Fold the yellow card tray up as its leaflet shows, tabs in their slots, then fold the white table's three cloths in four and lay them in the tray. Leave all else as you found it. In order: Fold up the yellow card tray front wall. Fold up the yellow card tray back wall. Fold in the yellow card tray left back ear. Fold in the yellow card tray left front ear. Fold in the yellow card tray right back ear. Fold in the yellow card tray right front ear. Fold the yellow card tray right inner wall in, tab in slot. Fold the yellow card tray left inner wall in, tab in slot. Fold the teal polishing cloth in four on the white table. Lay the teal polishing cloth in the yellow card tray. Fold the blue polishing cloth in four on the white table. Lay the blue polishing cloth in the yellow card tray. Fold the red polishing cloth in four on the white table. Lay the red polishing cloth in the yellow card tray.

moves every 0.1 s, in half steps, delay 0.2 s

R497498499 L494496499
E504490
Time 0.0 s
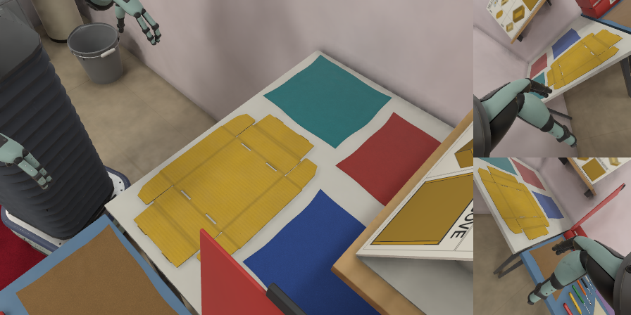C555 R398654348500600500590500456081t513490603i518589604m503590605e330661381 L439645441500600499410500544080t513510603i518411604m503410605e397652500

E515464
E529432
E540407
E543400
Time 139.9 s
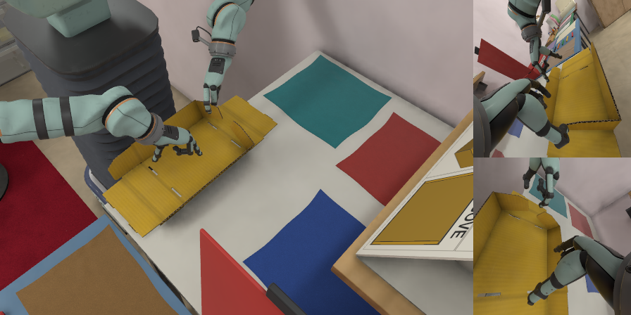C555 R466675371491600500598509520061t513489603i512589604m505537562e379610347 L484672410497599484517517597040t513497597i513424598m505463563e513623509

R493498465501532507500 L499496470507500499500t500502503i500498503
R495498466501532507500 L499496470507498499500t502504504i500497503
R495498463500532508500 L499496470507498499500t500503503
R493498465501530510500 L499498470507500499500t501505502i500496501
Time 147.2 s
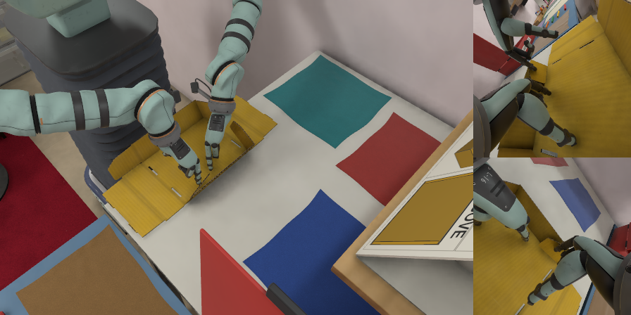C555 R467682370475595519576531443062t513489603i513590603m505537562e393611352 L485695390500600499516501599059t513510602i513414604m505463563e505631482

R466488497 Lt500495501
R465490492
R465494487i501499500
R468496481
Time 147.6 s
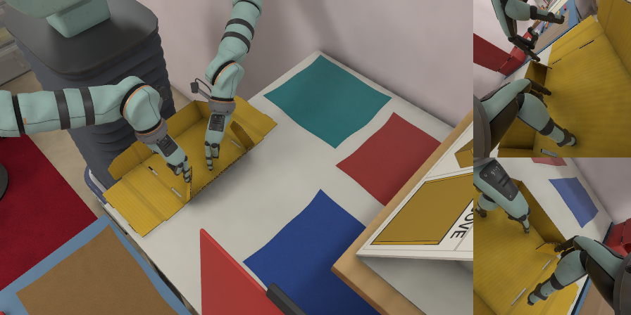C555 R461680369475595519576531443061t513489603i512590603m505537562e388609349 L485695390500600499516501599059t513510602i513414604m505463563e505631482

R473496478
R479498476
R483500474
R489500477t500503501i500497501
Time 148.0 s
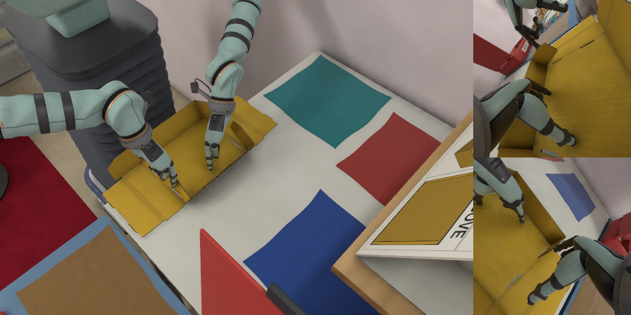C555 R454679365475595519576531443061t513489603i513589603m505537562e381608346 L485695390500600499516501599059t513510603i513414604m505463563e505631482

R497490483
R504478487i500495502 Lt500496500
R507474487i500495501
R507474487t500507502i500488502m500500499
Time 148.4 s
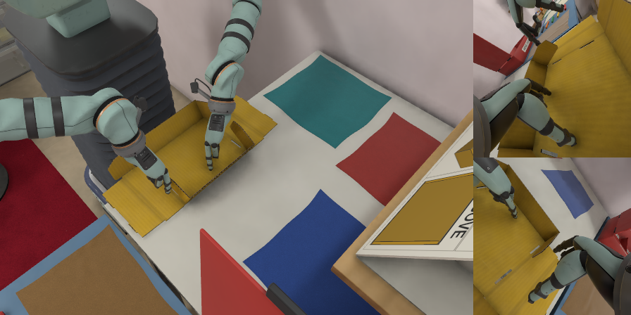C555 R453678360475595519576531443057t513492604i513586604m505537562e377607345 L485695390500600499516501599058t513510603i513414604m505463563e505631482

R507472487t500502501i500497500m499500500
R502476493499498499500t500505499i500498496m500500501
R484490510495494489500m500500501
R464504529488490479500t500503497i500497494
